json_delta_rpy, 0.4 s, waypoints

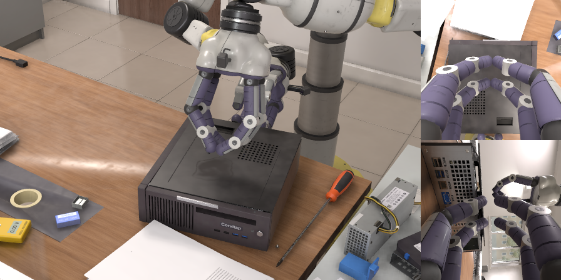R 782 194 123, 94 32 7, -6 -2 100, 14, tips 29 -20 234, 29 20 234, -29 20 234, -29 -19 234. L 997 267 175, 38 13 -92, 32 -95 0, 0, tips 29 15 231, 29 -9 232, -29 -12 232, -29 10 232. Camera 1924 924 930, -67 -50 -55, -61 79 2

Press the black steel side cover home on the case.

{"right": {"position": {"x": -0.1, "y": 0.4, "z": -2.4}, "rotation": {"roll": 0.1, "pitch": -0.1, "yaw": 0.1}, "grip": 0.00, "thumb": {"thumb_x": 0.1, "thumb_y": 3.9, "thumb_z": -1.0}, "index": {"index_x": 0.0, "index_y": -0.3, "index_z": -0.1}, "middle": {"middle_x": 0.0, "middle_y": 0.6, "middle_z": 0.1}, "ring": {"ring_x": 0.0, "ring_y": -0.7, "ring_z": 0.3}}, "left": {"position": {"x": 0.2, "y": -0.3, "z": 0.1}, "rotation": {"roll": 0.0, "pitch": -0.4, "yaw": 0.1}, "thumb": {"thumb_x": 0.0, "thumb_y": -11.7, "thumb_z": -5.1}, "index": {"index_x": 0.0, "index_y": 16.6, "index_z": -8.4}, "middle": {"middle_x": 0.0, "middle_y": 17.6, "middle_z": -8.2}, "ring": {"ring_x": 0.0, "ring_y": -16.9, "ring_z": -8.2}}}
